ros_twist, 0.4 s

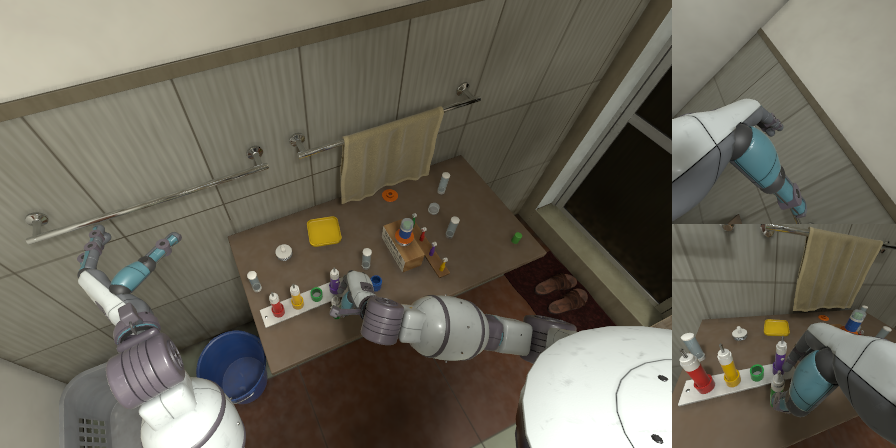R 574 46 118, 24 34 -91, 83 -56 0, 25, tips 21 26 153, 22 90 155, 9 54 92. L 680 407 525, 85 -52 -10, -52 -86 3, 119, tips 21 13 152, 30 -130 154, 6 -130 154. Base. Camera 176 224 1106, 53 -23 -82, -42 -91 -2

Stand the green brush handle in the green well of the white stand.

right_twist: {linear: {x: 0.011, y: 0.013, z: -0.035}, angular: {x: 0.00, y: 0.00, z: 0.00}}
right_gripper: {position: 0.014}
right_thumb: {thumb_x: 0.000, thumb_y: 0.011, thumb_z: 0.000}
right_index: {index_x: 0.001, index_y: -0.017, index_z: 0.000}
right_middle: {middle_x: 0.000, middle_y: 0.000, middle_z: 0.000}
left_twist: {linear: {x: 0.000, y: 0.000, z: 0.000}, angular: {x: 0.00, y: 0.00, z: 0.00}}
left_gripper: {position: 0.119}
left_thumb: {thumb_x: 0.000, thumb_y: 0.000, thumb_z: 0.000}
left_index: {index_x: 0.000, index_y: 0.000, index_z: 0.000}
left_middle: {middle_x: 0.000, middle_y: 0.000, middle_z: 0.000}
cmd_vel: {linear: {x: 0.000, y: 0.000}, angular: {z: 0.000}}
